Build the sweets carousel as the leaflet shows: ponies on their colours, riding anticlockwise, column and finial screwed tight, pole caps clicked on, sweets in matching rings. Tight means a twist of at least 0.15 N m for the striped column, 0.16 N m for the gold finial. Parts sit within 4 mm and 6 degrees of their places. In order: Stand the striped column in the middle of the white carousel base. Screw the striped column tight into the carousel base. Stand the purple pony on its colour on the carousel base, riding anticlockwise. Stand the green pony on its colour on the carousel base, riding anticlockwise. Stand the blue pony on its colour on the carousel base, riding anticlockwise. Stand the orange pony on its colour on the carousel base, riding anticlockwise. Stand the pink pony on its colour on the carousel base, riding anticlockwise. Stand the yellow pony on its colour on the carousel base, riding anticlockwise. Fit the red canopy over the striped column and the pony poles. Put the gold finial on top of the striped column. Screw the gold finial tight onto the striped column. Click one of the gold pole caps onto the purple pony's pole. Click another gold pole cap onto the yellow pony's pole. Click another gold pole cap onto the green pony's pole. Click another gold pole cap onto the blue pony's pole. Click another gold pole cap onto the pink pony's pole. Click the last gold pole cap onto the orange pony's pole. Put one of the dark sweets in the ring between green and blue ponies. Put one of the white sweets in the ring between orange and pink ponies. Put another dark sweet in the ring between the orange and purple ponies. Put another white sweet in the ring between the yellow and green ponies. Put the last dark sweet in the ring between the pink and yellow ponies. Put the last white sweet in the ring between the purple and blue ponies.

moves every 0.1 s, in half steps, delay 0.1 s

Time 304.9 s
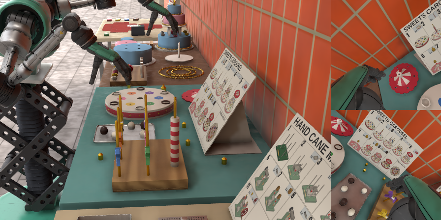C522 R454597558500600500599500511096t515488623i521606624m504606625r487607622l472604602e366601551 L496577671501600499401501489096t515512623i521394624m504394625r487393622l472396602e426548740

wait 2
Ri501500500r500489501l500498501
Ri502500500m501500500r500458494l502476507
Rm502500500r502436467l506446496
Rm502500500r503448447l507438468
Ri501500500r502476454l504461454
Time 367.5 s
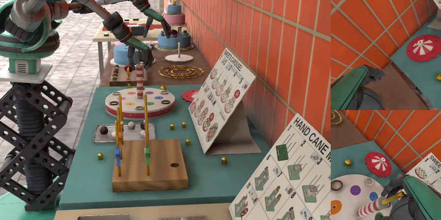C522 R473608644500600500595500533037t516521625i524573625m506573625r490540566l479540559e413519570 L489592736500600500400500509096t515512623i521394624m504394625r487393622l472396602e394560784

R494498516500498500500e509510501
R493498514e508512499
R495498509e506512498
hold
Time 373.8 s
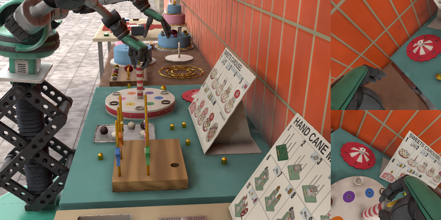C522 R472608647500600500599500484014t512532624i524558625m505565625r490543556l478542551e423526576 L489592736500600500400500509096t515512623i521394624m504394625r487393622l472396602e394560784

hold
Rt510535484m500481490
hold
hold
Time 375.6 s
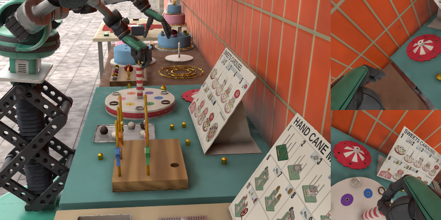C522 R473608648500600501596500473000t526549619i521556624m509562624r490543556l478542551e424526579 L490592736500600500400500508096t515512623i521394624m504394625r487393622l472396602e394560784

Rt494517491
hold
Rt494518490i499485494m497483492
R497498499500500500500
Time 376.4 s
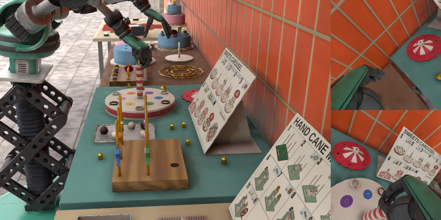C522 R474608648500600501596500473000t524550619i522557625m505559625r490543556l478542551e424526579 L489592736500600500400500509096t515512623i521394624m504394625r487393622l472396602e394560784

Rt496512494i499487495m500488494r500499501l500500501
R490498498t492493501i500500498m498500498r500499502
Rt490474504i501513500m499511500r500498505l501498505
Rt490469505i501515501m500513501r500498509l500498504
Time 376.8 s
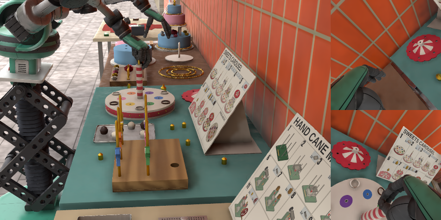C522 R474608648500600501596500473000t525549619i523559625m506561625r490542557l478542552e424526579 L489592736500600500400500509096t515512623i521394624m504394625r487393622l472396602e394560784

Rt490470504i500514502m500513501l500499503
Rt492480501m500506501l500500502
Rt498495500r500500502
Rt500502500m500499500l500500502
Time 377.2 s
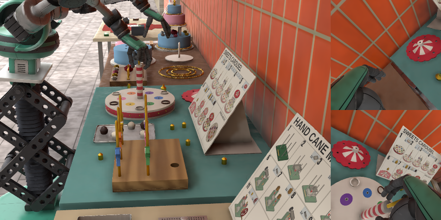C522 R472608647500600501596500473043t514516624i523574626m507574625r490540565l478540556e424526579 L489591736500600500400500509096t515512623i521394624m504394625r487393622l472396602e394560784

Rt501505501i500499500l500500502
Ri500499499
hold
Rl501500501
hold
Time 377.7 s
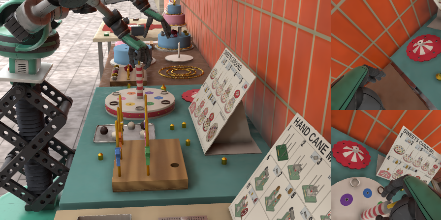C522 R473608648500600500596500473038t514520625i523573626m507573625r490540566l478540558e424526579 L489592736500600500400500509096t515512623i521394624m504394625r487393622l472396602e394560784

hold
Rl500499501
hold
R501500502
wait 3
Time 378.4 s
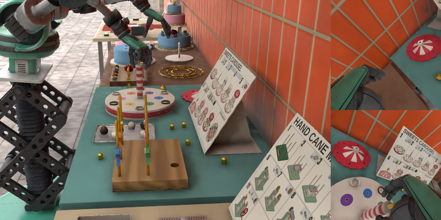C522 R473608648500600500596500473038t515520625i523573625m507573625r490540566l479539560e424526579 L489592736500600500400500509096t515512623i521394624m504394625r487393622l472396602e394560784

R495500493
R491500489
R490498487
R493498488
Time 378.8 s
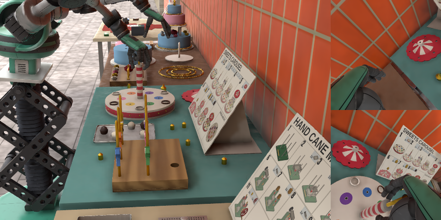C522 R472608647500600501596500473038t515520625i523573625m507573625r490540566l479539560e424526578 L489592736500600500400500509096t515512623i521394624m504394625r487393622l472396602e394560784

hold
R498500496
hold
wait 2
R500498500500496500500t501502500i500499500m500499500
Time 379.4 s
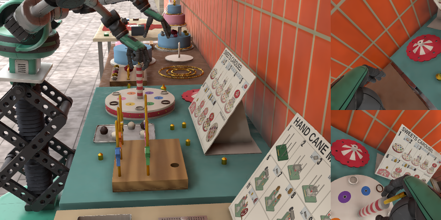C522 R471608645500600500596500473038t515520625i523573625m507573625r490540566l479539560e423526576 L489592736500600500400500509096t515512623i521394624m504394625r487393622l472396602e394560784

R500498500500492500500t501511498i500496500m500495499r500500499l500500499
R500500500500478500500t500504500i500499500m500498500r499500500
R497500499500462500500t500507499i500497500m500497499r500500499
R497500499500442500500t501516495i499492498m499492497r500501498l501501498
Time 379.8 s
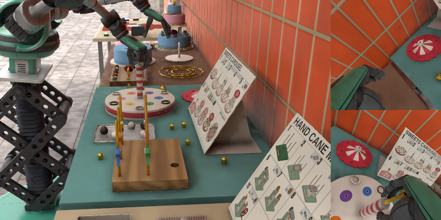C522 R471608645500600500599500483029t515527624i523570625m507570625r490540566l478539559e422526575 L489592736500600500400500509096t515512623i521394624m504394625r487393622l472396602e394560784

R497500497500428500500t500498500i500498500m500499500r501500500l501500500
R497500497500420500500r500500501
R497498497500420500500t499490502
R497498499500422500500t500496501i501498500l500500501e471526458
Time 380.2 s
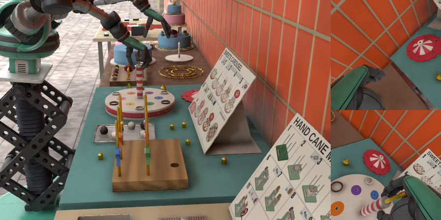C522 R471608645500600500595500532028t515527624i523570626m506569625r490540566l479539559e416530565 L489592736500600500400500509096t515512623i521394624m504394625r487393622l472396602e394560784

R497498499500430500500
R497500499502454499500
Ri500497500
hold
